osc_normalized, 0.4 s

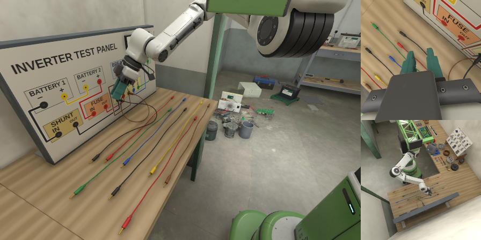R 845 41 222, 36 45 -82, 78 -63 0, 24. Base. Camera 388 475 518, 31 -76 -57, -91 -41 5

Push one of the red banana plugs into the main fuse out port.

[-0.077, 0.268, -0.357, 0.002, -0.001, 0.450, 0.48, 0.000, 0.000, 0.000]
